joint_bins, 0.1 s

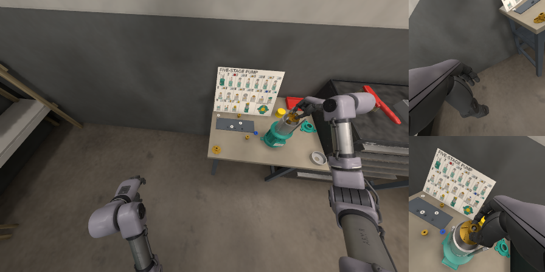R joints 30 44 87 47 -80 14, 581 -524 1034, 3 21 -98, 98 -20 -2, 6, tips 15 31 124, 22 60 125, 5 45 63, -12 43 56, -28 40 51. L joints -15 -8 140 -7 -88 -9, 346 262 915, -1 6 -100, -100 2 1, 59, tips 15 -10 125, 24 -84 126, 5 -84 125, -14 -85 122, -36 -84 109. Torso joints 478. Base. Camera 225 -9 1574, 48 -7 -87, -14 -99 0

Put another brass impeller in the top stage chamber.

128 128 127 130 128 125 0 128 128 128 128 128 128 128 128 128 128 128 128 128 128 128 128 128 128 128 128 128 159 128 128 128 128 128 128 128 128 128 128 128 128 128 128 128 128 128 128 128
